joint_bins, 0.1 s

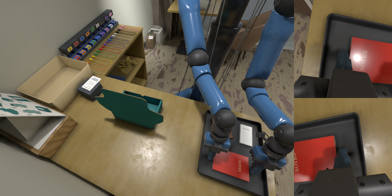R joints -42 46 44 -9 -68 30, 612 227 842, 39 15 -91, 26 -96 -5, 0. L joints 24 14 97 7 -88 -9, 568 400 841, 41 4 -91, 22 -97 5, 0. Torso joints 641. Base. Camera 874 109 1543, -45 -38 -81, -56 82 -8

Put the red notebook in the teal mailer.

128 128 127 128 129 129 0 127 128 129 128 127 129 1 128 128 128 128
